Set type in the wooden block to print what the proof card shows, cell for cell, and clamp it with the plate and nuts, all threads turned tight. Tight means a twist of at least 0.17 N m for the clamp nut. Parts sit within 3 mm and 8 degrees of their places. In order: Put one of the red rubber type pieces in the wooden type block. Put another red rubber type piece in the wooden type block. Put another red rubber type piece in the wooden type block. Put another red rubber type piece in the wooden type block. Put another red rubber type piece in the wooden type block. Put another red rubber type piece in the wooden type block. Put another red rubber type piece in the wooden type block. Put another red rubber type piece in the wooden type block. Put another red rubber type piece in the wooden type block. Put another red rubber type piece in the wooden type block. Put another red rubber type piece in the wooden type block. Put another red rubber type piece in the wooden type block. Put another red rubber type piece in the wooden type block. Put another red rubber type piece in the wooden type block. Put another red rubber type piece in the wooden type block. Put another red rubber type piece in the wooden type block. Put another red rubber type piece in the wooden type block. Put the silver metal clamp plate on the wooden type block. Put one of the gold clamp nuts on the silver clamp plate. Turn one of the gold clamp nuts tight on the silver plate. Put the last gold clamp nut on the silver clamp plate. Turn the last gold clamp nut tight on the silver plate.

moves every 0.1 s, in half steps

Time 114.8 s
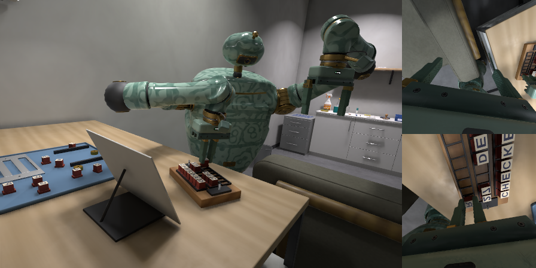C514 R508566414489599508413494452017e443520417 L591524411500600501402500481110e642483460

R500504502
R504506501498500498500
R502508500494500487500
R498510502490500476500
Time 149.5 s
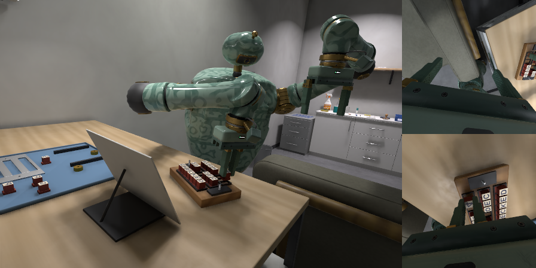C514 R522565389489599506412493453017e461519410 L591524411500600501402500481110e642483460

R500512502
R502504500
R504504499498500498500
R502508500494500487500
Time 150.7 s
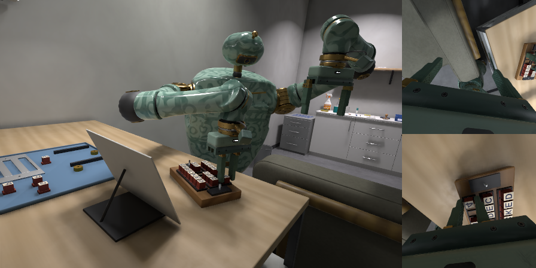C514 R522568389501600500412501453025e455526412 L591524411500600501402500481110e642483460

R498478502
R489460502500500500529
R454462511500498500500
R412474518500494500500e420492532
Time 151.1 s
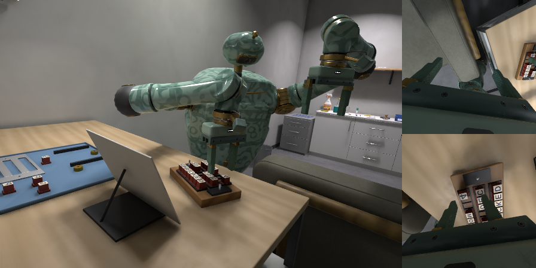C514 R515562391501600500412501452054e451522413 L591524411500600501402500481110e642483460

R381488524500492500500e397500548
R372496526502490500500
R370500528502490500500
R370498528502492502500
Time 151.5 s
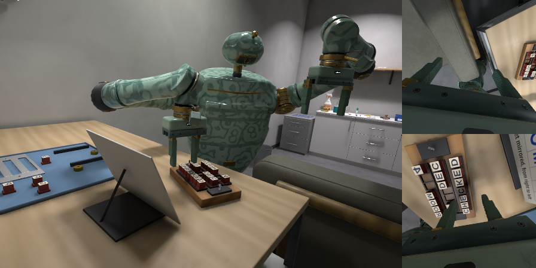C514 R489561396501600500416501446054e429522426 L591524411500600501402500481110e642483460

R368498528500492502500
R368500528500490502500
R368500528502490500500
R368498528502492500500
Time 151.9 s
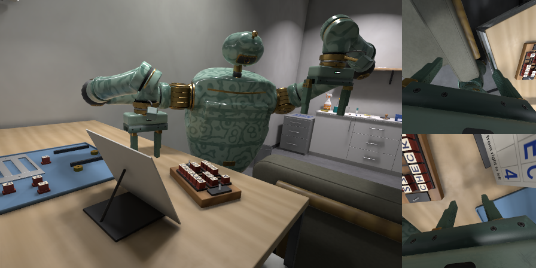C514 R462561402502600500420502441054e411521446 L591524411500600501402500481110e642483460

R368500528502492502500
R368500528502490502500
R367500523502490502500
R365500519500490502500
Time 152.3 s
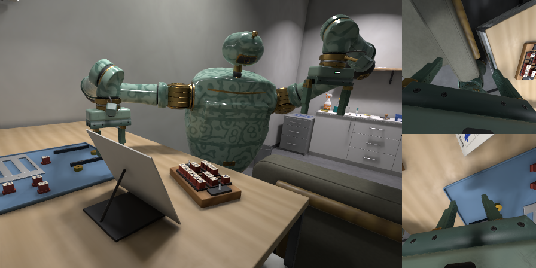C514 R435561407502600501424502435054e403521467 L591524411500600501402500481110e642483460

R366502515500490502500
R366500513502490502500
R365500509502492502500
R365502507502492502500e497502520
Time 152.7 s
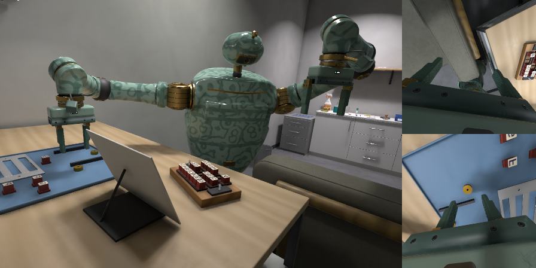C514 R407561410501600501428502430054e401520478 L591524411500600501402500481110e642483460

R363502507500490502500
R368502505499490504500
R373510506501492504500
R384520506502492502500
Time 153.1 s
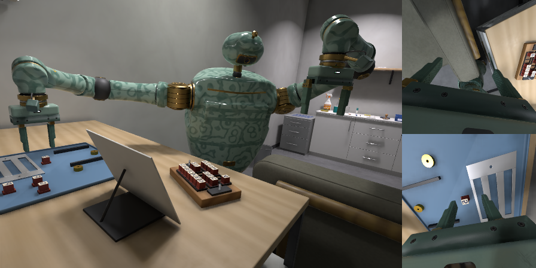C514 R380563411501600501433502426054e401520478 L591524411500600501402500481110e642483460

R410526506500494502500
R441524505
R469514501
hold
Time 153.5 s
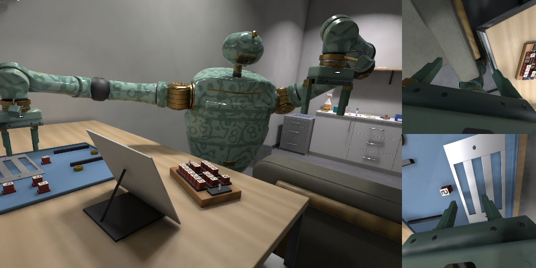C514 R369567412500600501434501425054e401520475 L591524411500600501402500481110e642483460

hold
hold
R502518502498500500500
R501534504496498499500
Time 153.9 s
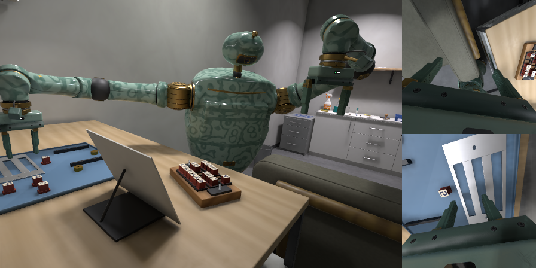C514 R370569412500600500434500425054e401520475 L591524411500600501402500481110e642483460

R499538504496498499500
R500532502
R500522500
R500510500
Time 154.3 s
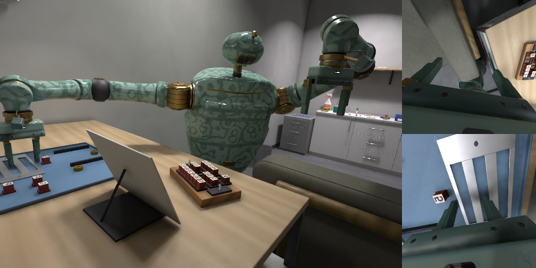C514 R369576412501600499435500424054e401521477 L591524411500600501402500481110e642483460

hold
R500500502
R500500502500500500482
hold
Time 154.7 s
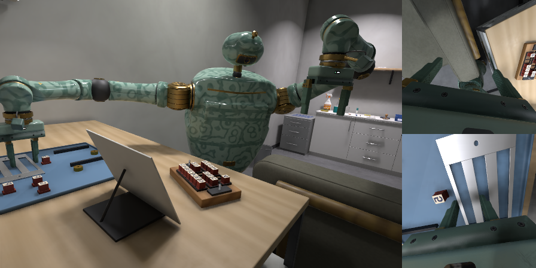C514 R369576412501600499435499424045e401521477 L591524411500600501402500481110e642483460

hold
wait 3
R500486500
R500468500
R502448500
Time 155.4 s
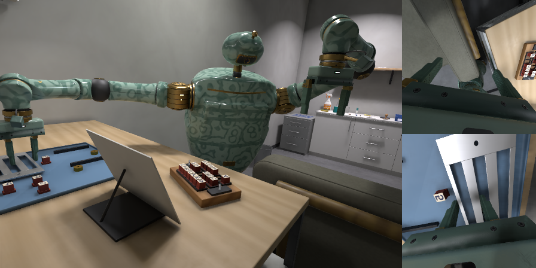C514 R369573412501600499435500424045e401521477 L591524411500600501402500481110e642483460

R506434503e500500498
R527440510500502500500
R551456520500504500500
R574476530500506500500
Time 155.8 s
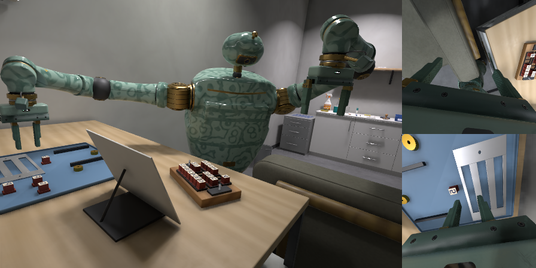C514 R375561414500600499434499425036e400520480 L591524411500600501402500481110e642483460

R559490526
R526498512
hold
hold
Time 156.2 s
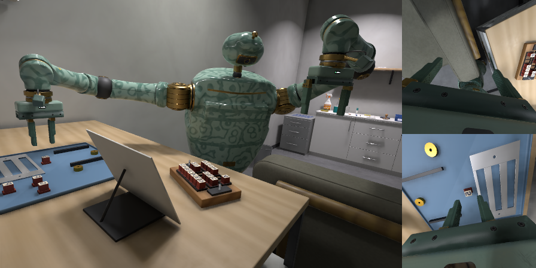C514 R382560417500600499433499426036e400519485 L591524411500600501402500481110e642484460

hold
R488504498500500500518
R473514492500498500500
R458524485500496500500
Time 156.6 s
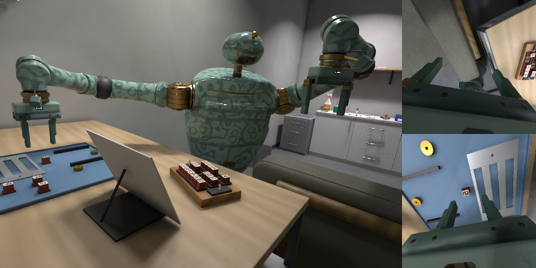C514 R380562416500600499433499426054e400519484 L591524411500600501402500481110e642483460

R450528482500496500500
R454524485500498500500
R467516489500498500500
R483508495
